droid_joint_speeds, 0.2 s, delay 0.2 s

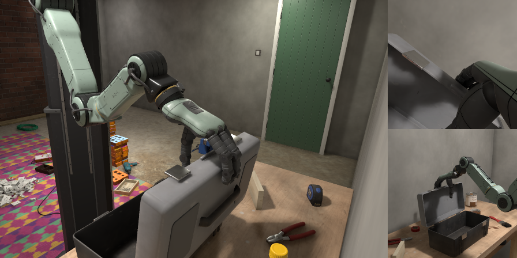R joints -35 30 95 9 -79 -10, 620 455 296, 11 11 -99, 67 73 15, 102, tips 20 -3 149, 27 118 149, 5 116 150, -16 117 145. Torso joints 845. Camera 1130 322 567, -93 18 -32, 17 98 4

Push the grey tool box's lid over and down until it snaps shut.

[0.24, -0.69, 0.63, 0.61, 0.55, -0.49, 0.14, 0.000, 0.000, 0.000, 0.003, -0.007, 0.002, 0.000, 0.000, 0.000, 0.000, 0.000, 0.000, 0.000]
